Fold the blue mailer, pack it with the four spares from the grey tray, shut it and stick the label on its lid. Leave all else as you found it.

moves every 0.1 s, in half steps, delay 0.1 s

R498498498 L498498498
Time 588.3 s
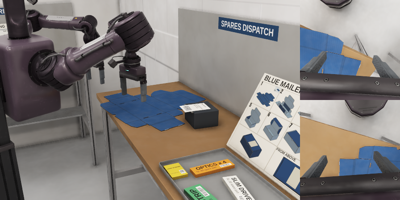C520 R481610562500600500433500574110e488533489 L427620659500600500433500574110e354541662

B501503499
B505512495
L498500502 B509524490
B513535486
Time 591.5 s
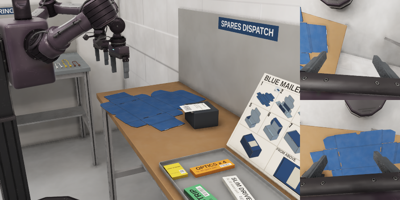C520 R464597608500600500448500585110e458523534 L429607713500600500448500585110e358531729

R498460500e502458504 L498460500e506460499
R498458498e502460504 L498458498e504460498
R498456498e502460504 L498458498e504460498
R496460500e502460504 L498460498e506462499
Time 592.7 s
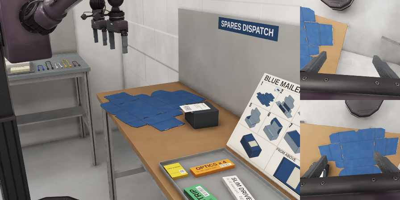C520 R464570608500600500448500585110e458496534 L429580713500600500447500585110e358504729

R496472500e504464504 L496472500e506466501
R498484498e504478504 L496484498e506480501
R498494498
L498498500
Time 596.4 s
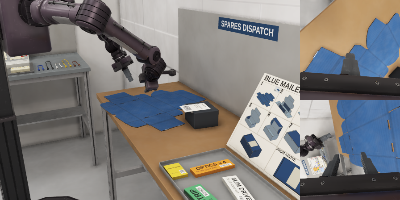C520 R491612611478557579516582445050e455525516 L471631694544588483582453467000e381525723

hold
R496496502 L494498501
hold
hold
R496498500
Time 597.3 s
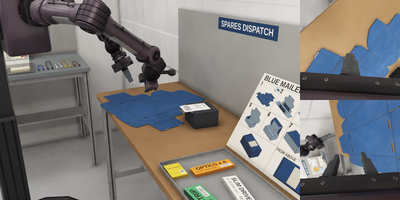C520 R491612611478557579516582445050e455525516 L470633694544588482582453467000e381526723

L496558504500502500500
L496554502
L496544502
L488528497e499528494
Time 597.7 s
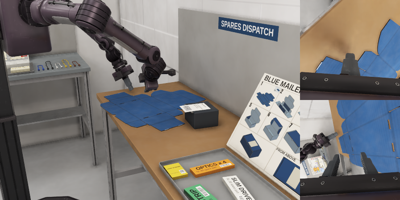C520 R491612611478557579516582445050e455525516 L470646695543588482582453466000e383534721

L475510492e483518506
L465500489
L461498486
L471480491
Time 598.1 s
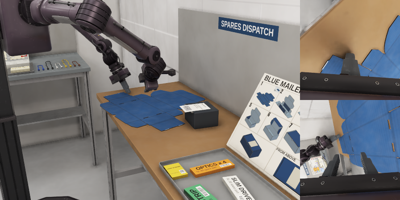C520 R491612611478557579516582445050e455525516 L465648693543588482582453466000e380537722

L488450497
L493434487498498496514
L475440462497496492507
L454456435495496486510e462490521
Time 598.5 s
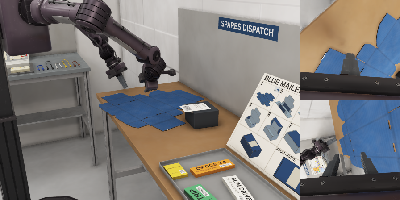C520 R491612611478557579516582445050e455525516 L462638690545587482581451468000e375532726

L441470418494494479500e458506518
L434482407492494477514e463520513
L433484405490494477500
L433482403490494475506
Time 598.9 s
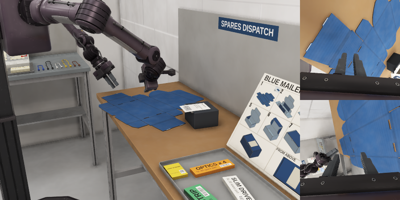C520 R491612611478557579516582445050e455525516 L449632671559578480574438474016e366532730

L433484403492494475500e456568498
L434484407492494477505e459580488
L436484412492494477500e460590478
L443486422494494479504e471588469
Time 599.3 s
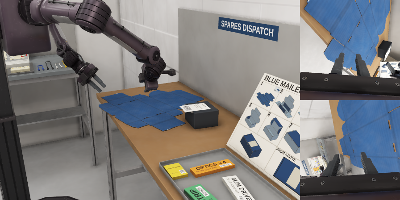C520 R491612611478557579516582445050e455524516 L435628650572566479563425481027e357545730

L456490438496494484500e475580466
L472494461497496488500e478556474
L486496483e487526487
L496498498
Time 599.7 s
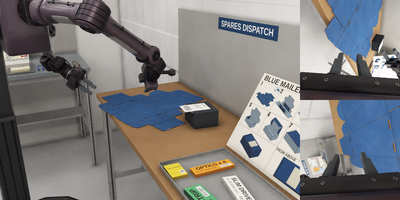C520 R491612611478557579516582445050e455525516 L427626639579558480556418486031e351562724

hold
hold
L504534496492504475500e486532481
L511566493485508450500e472566457
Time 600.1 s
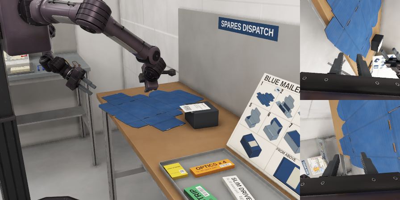C520 R491612611478557579516582445050e455525516 L428627639581555479553416487031e350563723

L509570493483510444500e469576441
L509564495483508448500e473576427
L515560493484508452500e484576414
L531550487490506461500
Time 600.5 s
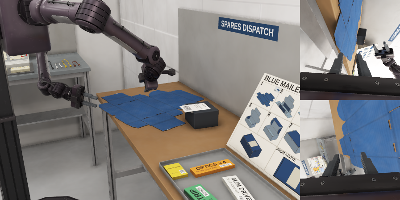C520 R491612611478557579516582445050e455525516 L431642637593517469516401496031e344578711

L544536482492504475500
L546518482
L537506487500500498470
L519500494
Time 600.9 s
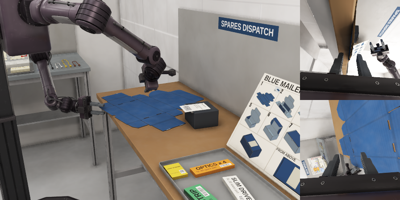C520 R492612611478557579516582445050e455525516 L440649633594500465500400500031e347589694

hold
hold
L496500502
hold
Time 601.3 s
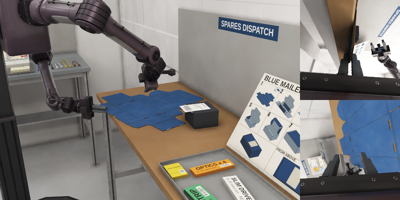C520 R491612611478557579516582445050e455525516 L442649633594500466500400500003e349589693

L491494505498500500500
L480482520496504502500
L467470535494510503500
L459462546492512503500
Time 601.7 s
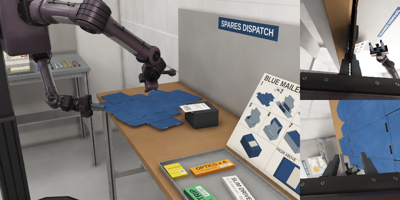C520 R491612611478557579516582445050e455525516 L439647636593501463502400502003e348588697

L455458550491512505500
L453456554489512505500
L449452555489514505500e474436568
L448450557489516507500
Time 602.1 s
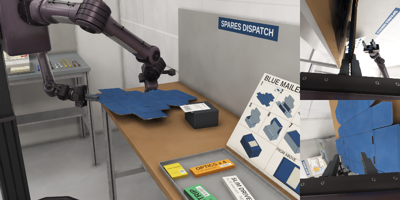C520 R491612611478557579516582445050e455525516 L429638647589503454508401508003e341577713

L448450561489516507500
L448450561489514507500
L450450560489514507500
L452452558491514507500
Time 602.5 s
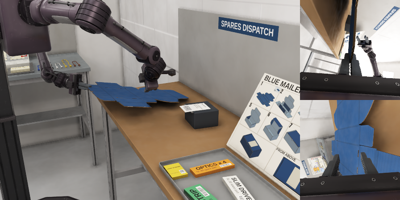C520 R491612611478557579516582445050e455525516 L418627661582505443516402514003e333560726

L455454556491512507500
L457456550491512507500
L462462545493512507500
L468466539495508506500
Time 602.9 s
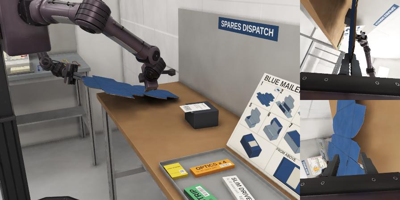C520 R491612611478557579516582445050e455525516 L408617672575506434524405518003e322544731

L475474530496506504500
L487486515
hold
hold
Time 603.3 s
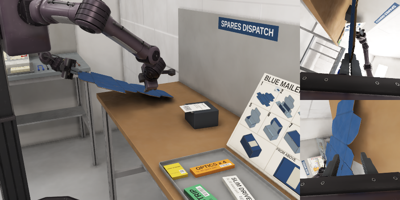C520 R491612611478557579516582445050e455525516 L404613678572507431527406520003e315537731

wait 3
L500500498
hold
hold
R489516511516498520500
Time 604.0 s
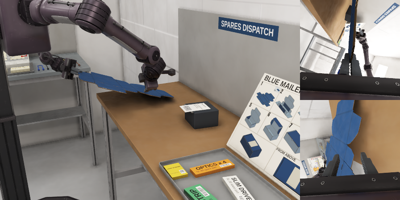C520 R491612611478557579516582445050e455525516 L405613677572507431527406520003e315537731

R478534522530496539500
R474540524532494543500
R476536524532496541500
R473534526530496539495
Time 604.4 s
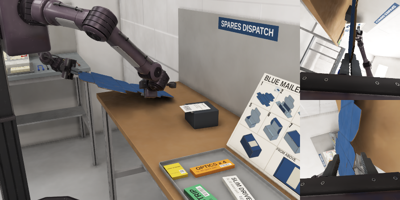C520 R488618615465536586497592460050e460534524 L405613678572507431527406520003e315537731

R464532537527496533500
R459526554522498526486
R457516570513500515500 L496498500
R458508578504502504480
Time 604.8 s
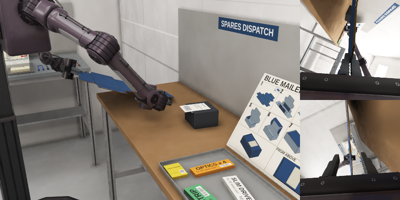C520 R481625624456508590474594479050e458556534 L405613677572507431527406519003e315537731

R465502569
R473502548500500500470
R486500523
hold
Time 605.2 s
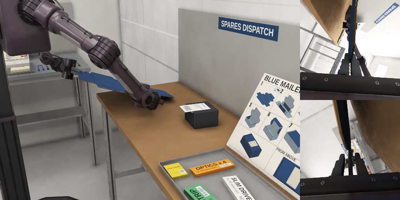C520 R474626639456505590472594481016e458560539 L404613678572507431527406520003e315537731

R500498498
R500500500500500498500 L500498498500500504500
R502500502503500490500 L502498502496502518500
R504498504505498484500 L506498505495504532500
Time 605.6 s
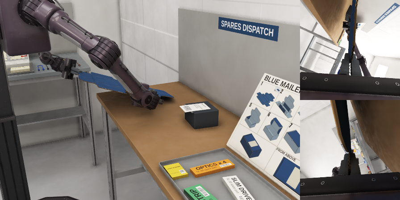C520 R474626640456505590472594481003e458560540 L405613677572508431529406520003e315537731

R506498505506496480500 L510498503494504540500
R506500503508496479500 L512496501492504541500
R506500503508496477500 L514496501494504546500
R504500504508494475500 L516498501493504550500
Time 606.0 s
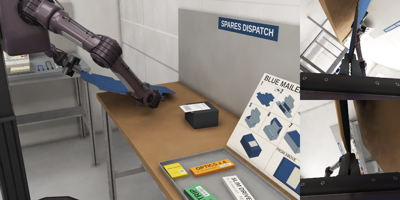C520 R475627641455508589486598484003e459559542 L407612679566522428552418524003e312532731

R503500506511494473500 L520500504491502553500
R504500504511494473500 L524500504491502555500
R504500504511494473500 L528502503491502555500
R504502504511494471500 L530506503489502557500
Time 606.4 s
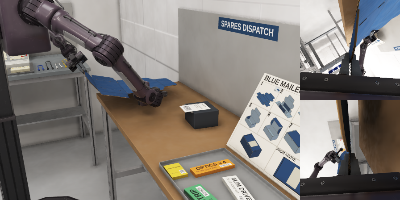C520 R477627642454510588505599491003e461558545 L411612679552539424580446527003e316530732

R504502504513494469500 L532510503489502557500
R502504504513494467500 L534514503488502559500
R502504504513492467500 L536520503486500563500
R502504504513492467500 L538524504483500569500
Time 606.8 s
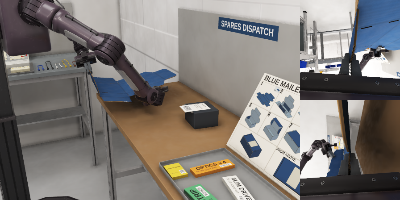C520 R478628643453512587527596501003e462558548 L418614681530551419595487528003e332532735

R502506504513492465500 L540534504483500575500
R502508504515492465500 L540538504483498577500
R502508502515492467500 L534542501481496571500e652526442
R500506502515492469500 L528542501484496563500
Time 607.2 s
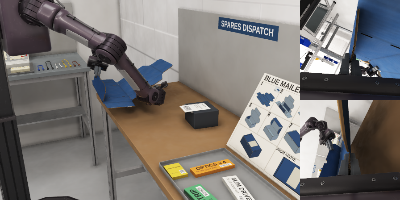C520 R479630645452515587549586512003e462558551 L427622682502549413587543526003e362537731

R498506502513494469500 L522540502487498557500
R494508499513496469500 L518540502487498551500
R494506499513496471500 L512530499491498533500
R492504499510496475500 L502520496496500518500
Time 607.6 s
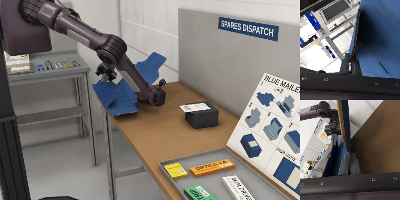C520 R479632645453517587566571522003e462559553 L433631683486535407560578520004e388547713

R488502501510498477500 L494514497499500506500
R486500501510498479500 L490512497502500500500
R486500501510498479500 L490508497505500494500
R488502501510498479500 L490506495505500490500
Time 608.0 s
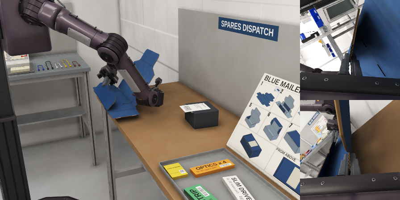C520 R478634645455520587578557527003e463558553 L434635683485533407555581519004e390552707

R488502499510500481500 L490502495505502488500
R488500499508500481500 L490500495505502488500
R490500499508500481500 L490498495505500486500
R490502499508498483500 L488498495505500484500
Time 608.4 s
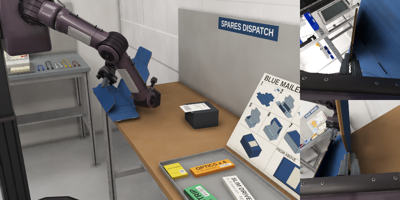C520 R476635644458521588585543530003e464556553 L433636683488538408562575522003e387549712

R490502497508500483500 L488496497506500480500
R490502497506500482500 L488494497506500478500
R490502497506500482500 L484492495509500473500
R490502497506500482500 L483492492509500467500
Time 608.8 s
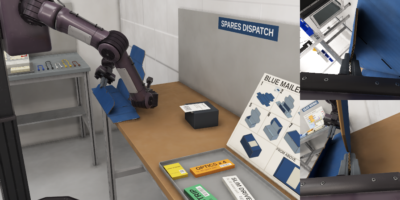C520 R475635644460522589590531532003e464555553 L431636682493545411573563526003e380546720

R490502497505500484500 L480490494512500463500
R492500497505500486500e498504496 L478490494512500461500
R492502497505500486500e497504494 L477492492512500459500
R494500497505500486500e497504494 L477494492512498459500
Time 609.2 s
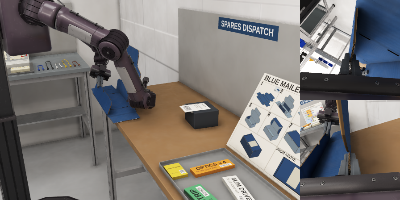C520 R473636643463522590592520533003e465554552 L427635681507554416587538531003e362543729

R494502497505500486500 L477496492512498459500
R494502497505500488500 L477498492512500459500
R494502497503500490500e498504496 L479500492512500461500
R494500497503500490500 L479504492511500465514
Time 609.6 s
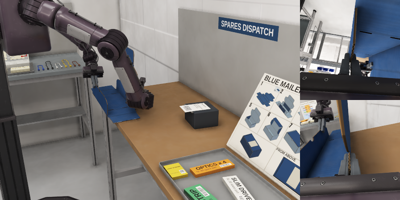C520 R472637643465523591594510534003e464554551 L422634679525558422594505534003e345542733

L484504495506500476513
hold
hold
hold
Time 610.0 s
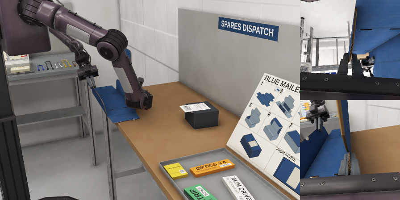C520 R472637643466523591594506534003e464554549 L419634678536557426593486534015e337541734

L495500506512498505500
L491502515527496511500
L490502525541494514500
L489504531551492517500e509468507
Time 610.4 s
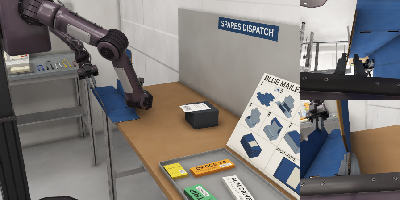C520 R472637643466523591594506534003e464554549 L419634680534565432593486534016e336539734

R498500498500498498500 L487506533556492521500
L487506533558492522500
L487504533556492521500
L487504531552492521500
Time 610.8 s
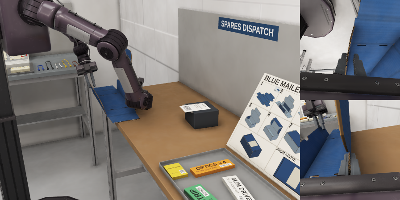C520 R472637643465523591594506534003e464554550 L416636687526591467593486534016e339534735

L489504527547494516500
L492502519537496514484
L495500512523496508500
hold
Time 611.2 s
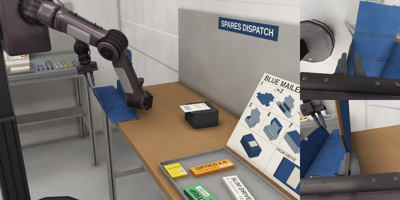C520 R472637643465523591594506534003e464554550 L415636693515599501593486534016e352533734

hold
L496500500
hold
hold
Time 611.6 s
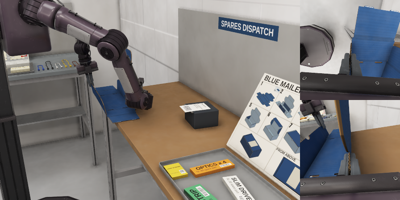C520 R472637643465523591594506534003e464554550 L414636694514599505593486534003e354534734

hold
L504500502502524502500
L514500505506548505500e524488496
L520498504506562505500e528480497
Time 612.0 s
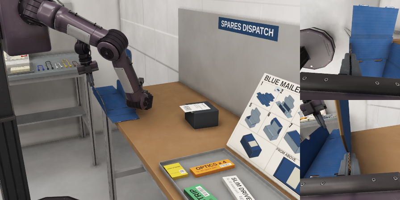C520 R472637643465523591594506534003e464554550 L416636694514599505596486522002e355533734

L522498502508572503500
L524498496510580503500
L527498492510586505500
L527500487510590505500
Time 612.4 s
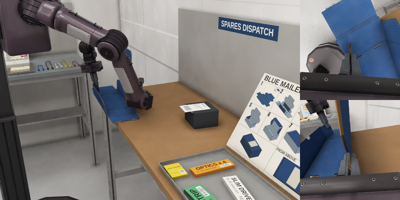C520 R472637643465523591594506534003e464554550 L422635694513599504594489467002e361530732

L524500482510594503500e544480484
L520500476512598503500
L517500473512598503500
L513500471512596503500
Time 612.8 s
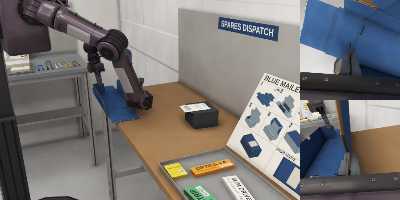C520 R472637643465523591594506534003e464554550 L428635690513599503550496413002e371525729

L507502469512594503500e543478474
L501502468510592503500
L495502469510588503500e530494485
L492502473510582503500e517504490
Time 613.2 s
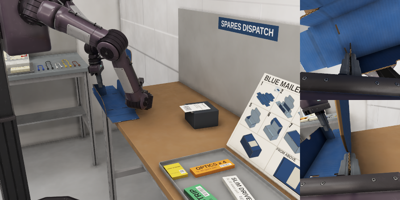C520 R472637643465523591594506534003e464554550 L429635683512599503482505402002e379521724

R498498500 L488504475508576503500e515500489
L486504479508566503500e515502491
L486502483506554503500e506510499
L491502491502532502500e500510502
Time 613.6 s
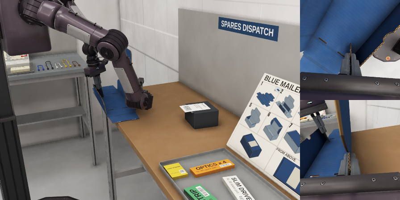C520 R472637643466523591594506534003e464554550 L427636677512599504434511426002e383521722

L496500498500512502515e500506500
L498500500500502500514
hold
hold
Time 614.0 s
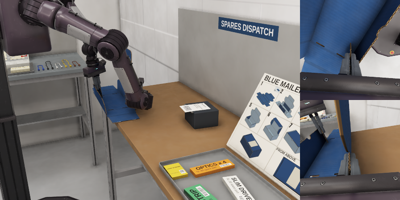C520 R472637643466523591594506534003e464554550 L426636677511599504427511432002e383522722

hold
hold
L498494500
L494468501498498500500
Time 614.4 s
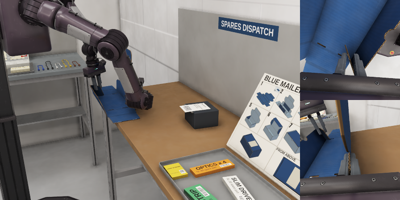C520 R472637643465523591594506534003e464554550 L426636677511599503427510432016e383522722

L491442505496494500500
L494444522488472501500
L498462542480446504491
L503480557471428507491
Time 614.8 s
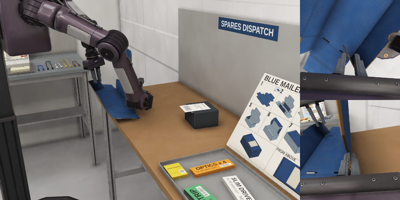C520 R471637643465522591594507535003e464554550 L426626680511599498439505421019e377518726

L504490565465418509491
L506496567463416509490
L506496567465416509500e436520518
L504496565465416509492e442518515
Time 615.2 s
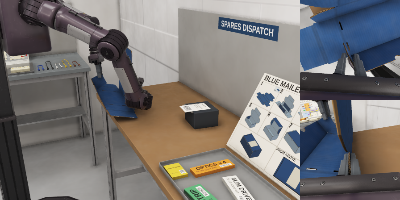C520 R472637644466522591594507534003e464554550 L428624693513597480496480402016e361521733

L506496565463416507492e443522513
L512500561463418509493e457524506
L519510558460420514495e480528500
L530520549456422520500
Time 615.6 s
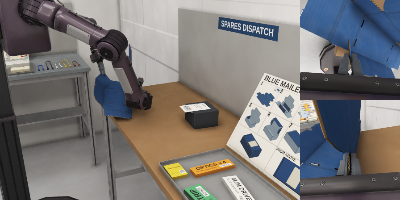C520 R472637644467522592594506533006e464554549 L431624706524591465555458428005e348526736

L538530542452424524500
L545534538451426526500
L543534534451426526500
L543534532452426524500
